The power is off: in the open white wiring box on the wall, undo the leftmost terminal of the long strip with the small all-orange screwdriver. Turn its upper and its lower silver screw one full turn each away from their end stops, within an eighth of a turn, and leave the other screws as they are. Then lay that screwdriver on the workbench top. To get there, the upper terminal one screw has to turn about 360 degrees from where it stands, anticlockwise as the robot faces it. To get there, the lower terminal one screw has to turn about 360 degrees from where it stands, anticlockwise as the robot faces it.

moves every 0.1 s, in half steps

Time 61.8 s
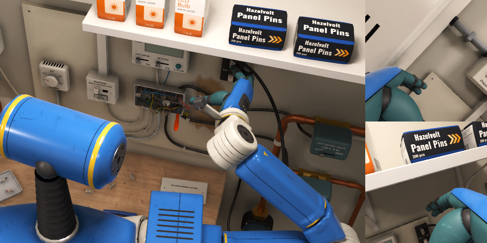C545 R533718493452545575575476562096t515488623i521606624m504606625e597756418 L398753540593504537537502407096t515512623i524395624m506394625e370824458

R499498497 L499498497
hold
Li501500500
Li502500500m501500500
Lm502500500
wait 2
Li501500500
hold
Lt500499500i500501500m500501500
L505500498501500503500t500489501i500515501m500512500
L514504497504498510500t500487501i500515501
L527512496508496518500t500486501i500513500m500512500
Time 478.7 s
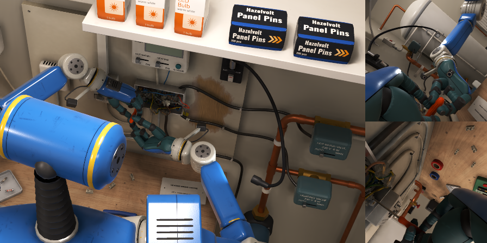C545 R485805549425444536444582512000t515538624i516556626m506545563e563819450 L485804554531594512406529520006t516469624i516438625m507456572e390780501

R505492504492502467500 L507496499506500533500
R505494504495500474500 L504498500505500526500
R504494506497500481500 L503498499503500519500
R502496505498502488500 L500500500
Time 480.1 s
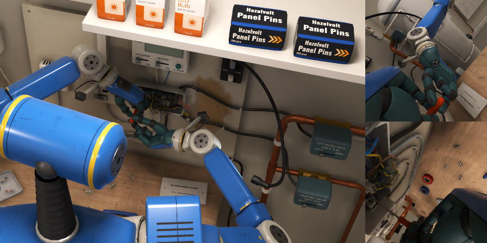C545 R486805549416462539462592508000t515538624i516556626m506545563e572808454 L485804554512598516403509521001t515465624i516442626m507456574e394772504

Lt500497500i500501499
Lt501495499i501508498
Lt502483493i503521491m500500498
Lt504471486i506532484m500500497
Lt504468484i507534481m500500497
Lm500500497
Rt506533483 Lm500500497
Lm500500497
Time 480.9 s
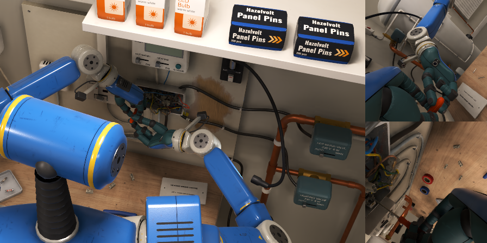C545 R486805549416462539462592508000t515538624i516556626m506545563e572808454 L485804554512598516403509521000t515463624i516444625m507456570e394772504

Lm500500497
hold
Lm500500497
hold
Lm500500497
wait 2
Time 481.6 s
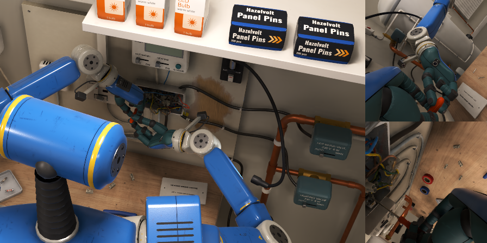C545 R486805549416462539462592508000t515538624i516556626m506545563e572808454 L485804554512598516403509521000t515463624i516444625m507456564e394772504

Rt503518493i504481492 L499498502m500499499
R501498503t500501500i500499500 L500498504
R501498503t500498500i498502500 L500498504
R501498503t499496500i494503499 L500498506
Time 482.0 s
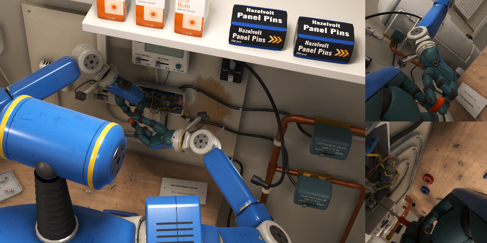C545 R486805549416462539462592508001t515536624i517559627m506545562e572808454 L485804554512598515403509521000t516463624i516444625m507455563e394772504

Rt500494500i498506499m500499503 L500500506499500493500
Rt500493500i498505498m500499507 L496498505498500484500
R498498499501500503500t500495500i499503499m500499505 L491500505496500473500
Rt500499500i499500500m500498505 L489500506493500465500
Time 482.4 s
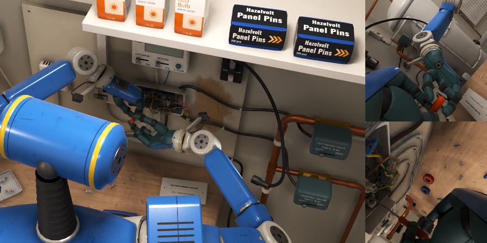C545 R486805549417461539461592508009t515530624i515564625m506543568e572808453 L485804554524596513405521521000t516463624i517444625m507455563e392776503

R497500501501500503500m500499504 L489502506492498460500e479550483
R498498499501500503500t501501500 L491502507492498460500
Ri500499500m500500502 L491502505493498458500
R498500499499500504500m500500502 L491502505493500458500
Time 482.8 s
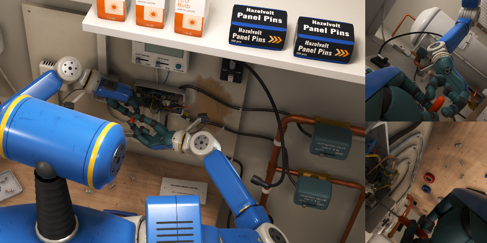C545 R486805549417460539460591509007t515530624i515563626m507542572e571809453 L485804554549587507414547518000t516463624i517444625m507455563e389786499

Rm500501502 L493502506493500458500
R499500502501500503500 L493502506492500460500
R500498500501500503500 L493504506491498458500
R500500500501500503500m500501501 L493504506491498458500
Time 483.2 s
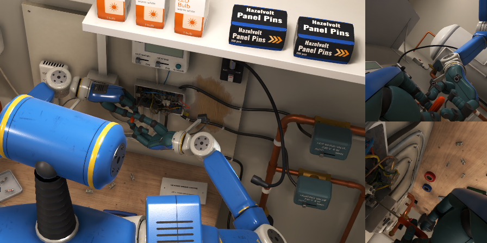C545 R486805549418458539458590509008t515530624i515563626m507543574e570810452 L485804554570571503429569515000t516463624i517444625m507455563e390798494

Rt500501500 L493506506493498458500
R500500500501500503500 L493506506494500461500
L496506505493500463500
L498504506494498467500
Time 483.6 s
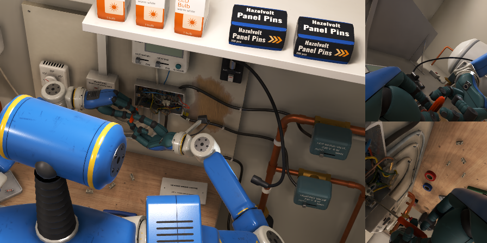C545 R486805549419457539457590510007t515531624i515563626m507544574e570811452 L484804555586551499449585511000t517463624i517444625m507455563e395806489

R499498502499500502500 L499502504493498474500
L498502506497498481500
hold
L499500504
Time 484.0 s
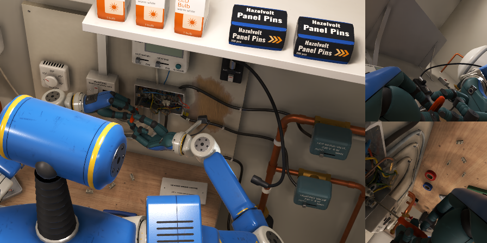C545 R486805549419456539456589509007t515531624i515563626m507544574e569811452 L484804555591542499458590509000t517463624i517444625m507455563e398810487

hold
L499500504498500499500
hold
Lt501468484
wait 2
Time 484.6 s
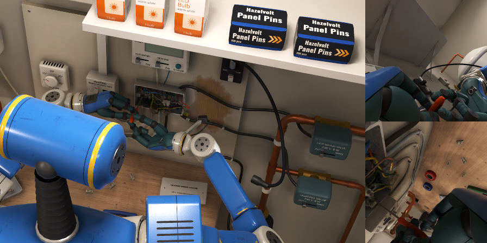C545 R486805549419456539456589509007t515531624i515563626m507544574e569811452 L484804555591542498459591509000t516463624i517444625m507455563e398810487

hold
R496498499
hold
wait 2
Rt500504500i501494500
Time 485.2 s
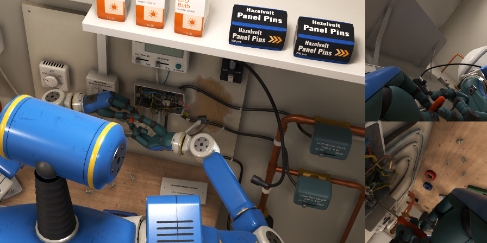C545 R486805549419456539456589509007t515531624i515563626m507544574e569811452 L484804555591542498459591509000t516463624i517444625m507455563e398810487

R501498503
Rt500504500i501494500
Rt500504500i501494500
Rt499500500i500497499
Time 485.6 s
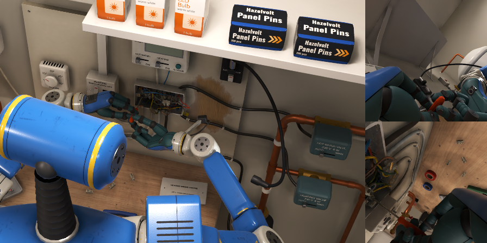C545 R486805549419456539456589509001t515535624i516558627m507544574e569811452 L484804555591542498459591509000t516463624i517444625m507455563e398810487

Rt500506498i501491497m500500499
Rt501513495i502485494m500500497 L500500504
Rt502518493i503481492
Rm500500497
Rt502517494i504481492m500500497
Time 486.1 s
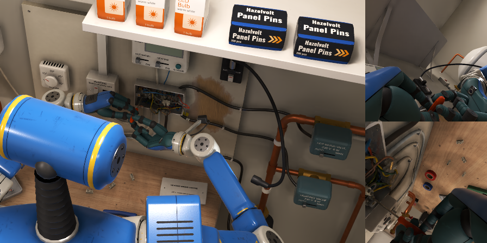C545 R486805549419456539456589509000t515536624i516556626m507544571e569811452 L484804555591542498459591509000t516462624i517444625m507455563e399810487

Rm500500497
Rm500500497
hold
Ri495481492m500500497
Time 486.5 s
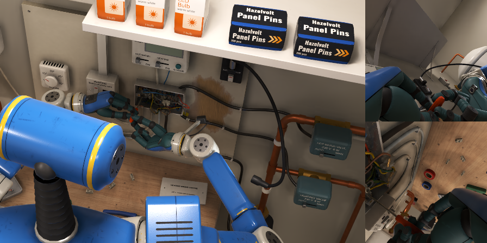C545 R485805548419456538456589509000t519536624i524555626m507544568e569811452 L484804554591541498459591509000t516463624i516444625m507455563e399810487

hold
Rt499509498i497489496m500500499
R500500500t502500500i505498499m500500502
R499498497t503497500i506501500
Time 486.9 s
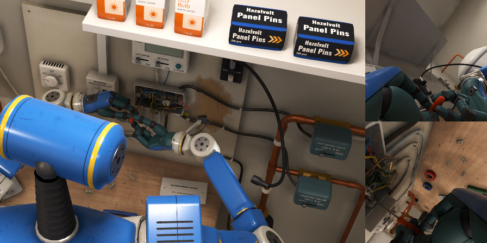C545 R486805549419456539456589509000t517535624i520556626m507544566e569811452 L484804554591541498459591509000t516463624i516444625m507455563e399810487

Rt502496500i505503500
Ri502503500
Rt500499500i502503500
Rt499500500i499504500m500500502
Ri499504500
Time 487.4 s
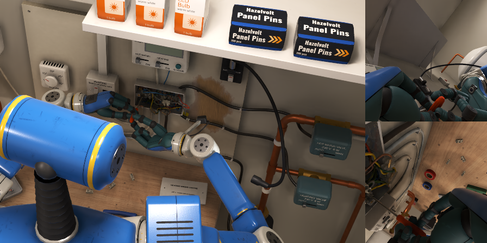C545 R485805548419456538456589509005t518532624i524559626m507544568e569811452 L484804554591542498459591509000t516463624i516444625m507455563e399810487

Ri498504500
Ri498504501
hold
Ri499504501
Ri500502500
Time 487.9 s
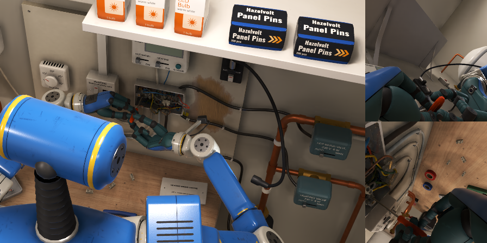C545 R486805549419456539456589509007t518532624i520564626m507544570e569811452 L484804554591542498459591509000t516463624i516444625m507455563e399810487

Rt499498500i499503500m500500501
R498500499i497501500m500500503
R497500497t498498500i497499500m500500503
Ri497498499m500500503
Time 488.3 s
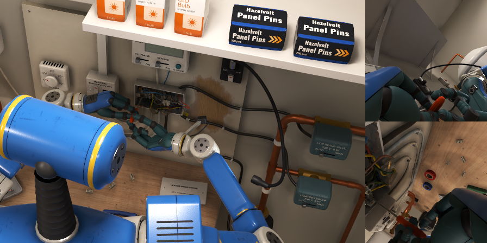C545 R485805548419456539456589509009t516530624i518565626m507544572e570812452 L484804554591542498459591509000t516463624i516444625m507455563e399810487

Ri498499499
Ri498500499
hold
Ri499500500
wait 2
R501498503t499505500i500496500
R500498504 Lt500469484
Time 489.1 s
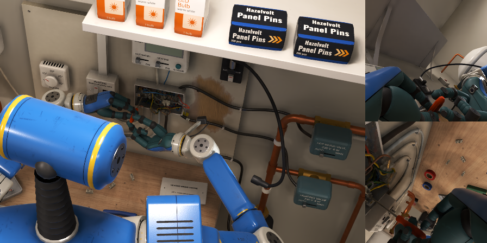C545 R485805548419456539456589509009t516530624i515564625m507544574e570812451 L484804554591542498459591509000t516463624i516444625m507455563e398810487

Rt500505500i501495500
Rt500505500i500495500
Rt500504500i500495500
Rt500499500i500495500
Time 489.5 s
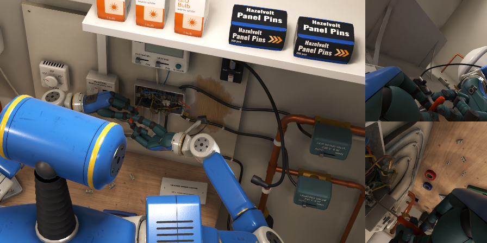C545 R486805549419456539456589509001t515535625i516558626m507544574e569811452 L484804554591542498459591509000t516463624i516444625m507455563e398810487

Rt501506498i501494498
Rt501514495i502488495m500500497
Rt502520492i503484492
Rt502519493i503484493m500500497
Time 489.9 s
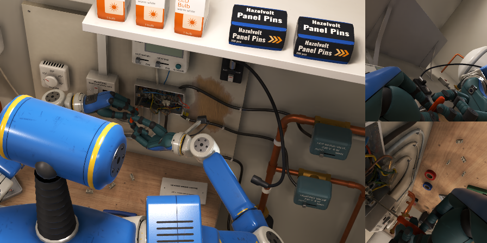C545 R486805549419456539456589509000t515537624i516557625m507544571e569811452 L484804554591542498459591509000t516463623i516444625m507455563e399810487

Ri503483493m500500497
Rm500500497
Rm500500497
hold
Rm500500497
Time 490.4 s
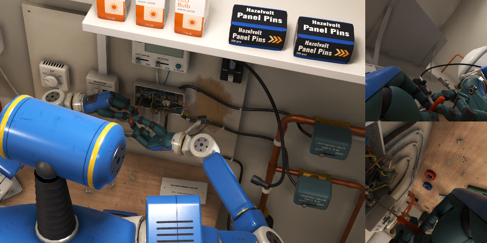C545 R485805549419456539456589509000t515537624i516557625m507544568e569811452 L484804554591542498459591509000t516462623i516444625m507455563e399810487

Lt500483493i503518492
L499498502t500499500i500501500
Rm500500497 Lt500502500i500498500e495496502
L498498499t499504500i499496500
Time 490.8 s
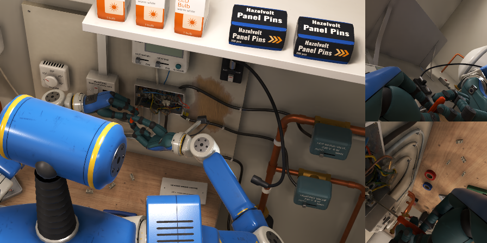C545 R486805549419456539456589509000t515537624i516557625m507544565e569812452 L484804555591542498459591509001t516465624i516442626m507455563e398810487

L499498497t499509500i499490500m500500502
R500498496 L498498495t499510500i499490499m500503504
R499498491 L497498490t499506500i499494500m500500505
R497496486 L496498488t500502500m500500504
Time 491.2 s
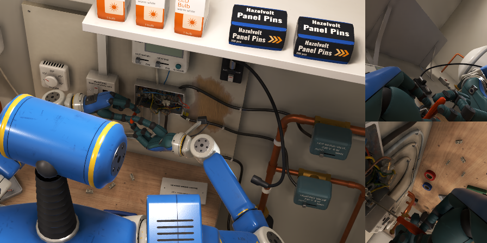C545 R486806549419456539456589509000t515537624i516557625m507544563e570812451 L484804554591542498459591509014t515474624i515433625m507457566e397810487

R494496483 L495496485m499500506
R492496477 L495496481m499500502
R494498478 L495496481m500500502
R495496481 L494498483m500500502
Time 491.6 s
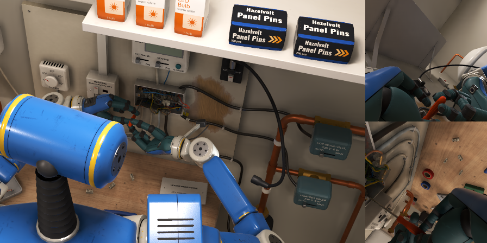C545 R485806545419456539456589509000t515537624i516557625m507544563e571812449 L484804551591542499459591509015t515474624i515432626m506456570e395812484

R496496488 L496496490m500500502
Lm500500502
Lm500500502
L499498497m500500502
hold
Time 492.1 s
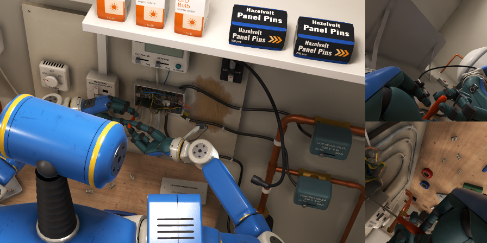C545 R485805544419456539456589509000t515537624i516557625m507544563e571812448 L483804550591542499459591509014t515474624i515432626m506457573e394813484

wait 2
L497496497
R498496495 L496494494
hold
R498496495
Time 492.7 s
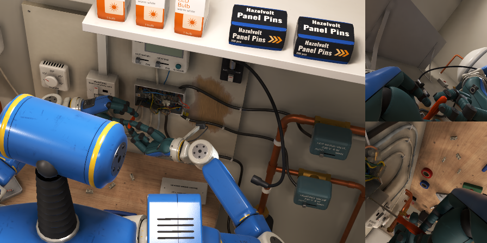C545 R485805544419456539456589509000t515537624i516557625m507544563e572812448 L483804550591542498459591509014t515474624i515432626m506457574e394813483

hold
hold
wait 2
Le488488508
Le480482511
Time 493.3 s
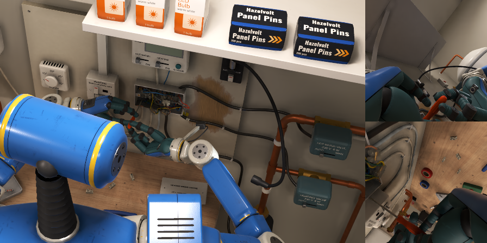C545 R485805543419456539456589509000t515537624i516557625m507544563e572812448 L483804550591542498459591509014t515474624i515432626m506457574e393813484

L493496497e477482510
L484490496e481488505
R497498492 L475486497
R494498476503500499500 L465482497
